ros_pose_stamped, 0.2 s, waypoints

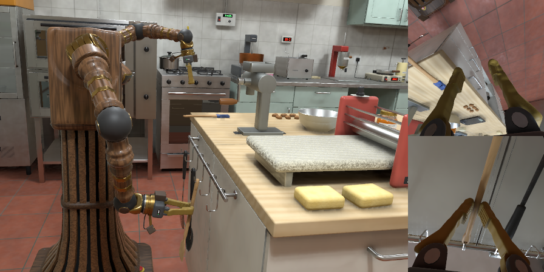R 363 -397 653, 99 0 -16, 0 100 3, 10. L 470 289 997, 17 -3 -98, 17 98 0, 46. Camera 176 -1443 1199, 20 94 -27, 98 -20 5
right_pose: {position: {x: 0.3632, y: -0.3972, z: 0.6526}, orientation: {x: 0.012, y: 0.763, z: 0.011, w: 0.647}}
right_gripper: {position: 0.0101}
left_pose: {position: {x: 0.4700, y: 0.2894, z: 0.9973}, orientation: {x: 0.087, y: 0.992, z: -0.006, w: 0.088}}
left_gripper: {position: 0.0464}

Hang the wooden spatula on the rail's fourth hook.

right_pose: {position: {x: 0.3762, y: -0.3983, z: 0.6506}, orientation: {x: 0.003, y: 0.727, z: 0.001, w: 0.686}}
right_gripper: {position: 0.0003}
left_pose: {position: {x: 0.4700, y: 0.2895, z: 0.9972}, orientation: {x: 0.087, y: 0.992, z: -0.005, w: 0.088}}
